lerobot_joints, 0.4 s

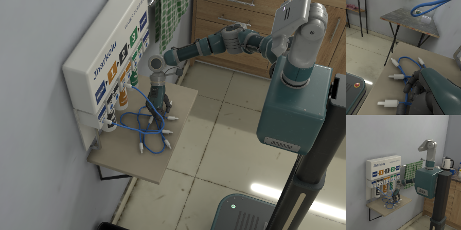R joints 51 38 -72 67 109 -72 -65, 481 -127 22, -36 4 -93, 8 100 1, 11, tips 18 28 106, 18 66 107, 6 43 74, -10 40 66, -22 39 59. Torso joints 757. Camera 102 869 1436, 20 -57 -80, -94 -34 1
{"j1.pos": 51.1, "j2.pos": 38.4, "j3.pos": -72.2, "j4.pos": 67.1, "j5.pos": 109.4, "j6.pos": -71.9, "j7.pos": -64.8, "grip.pos": 11, "thumb_x.pos": 17.9, "thumb_y.pos": 28.4, "thumb_z.pos": 106.1, "index_x.pos": 17.5, "index_y.pos": 65.6, "index_z.pos": 107.5, "middle_x.pos": 6.4, "middle_y.pos": 43.3, "middle_z.pos": 73.7, "ring_x.pos": -9.7, "ring_y.pos": 40.0, "ring_z.pos": 65.8, "little_x.pos": -21.6, "little_y.pos": 39.4, "little_z.pos": 59.3, "t1.pos": 757.3}

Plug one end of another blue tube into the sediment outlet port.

{"j1.pos": 49.4, "j2.pos": 36.7, "j3.pos": -72.0, "j4.pos": 63.8, "j5.pos": 108.7, "j6.pos": -71.5, "j7.pos": -69.8, "grip.pos": 6, "thumb_x.pos": 17.9, "thumb_y.pos": 33.3, "thumb_z.pos": 104.9, "index_x.pos": 18.7, "index_y.pos": 60.6, "index_z.pos": 106.2, "middle_x.pos": 6.4, "middle_y.pos": 44.3, "middle_z.pos": 73.6, "ring_x.pos": -9.7, "ring_y.pos": 41.0, "ring_z.pos": 65.7, "little_x.pos": -20.6, "little_y.pos": 39.4, "little_z.pos": 59.3, "t1.pos": 757.3}
